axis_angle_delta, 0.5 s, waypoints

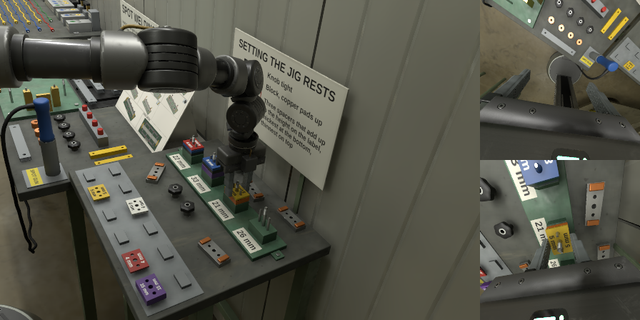R 573 -535 66, 0 0 -100, 94 -34 0, 39. L 352 160 349, 0 0 -100, 0 -100 0, 110. Base. Camera -126 -1008 683, 70 48 -53, 61 -79 10

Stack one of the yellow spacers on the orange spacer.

right position: 0.0 0.0 -0.1; rotation: -0.23 -0.97 0.02 0.1; gripper: 5.0
left position: 0.0 0.0 0.0
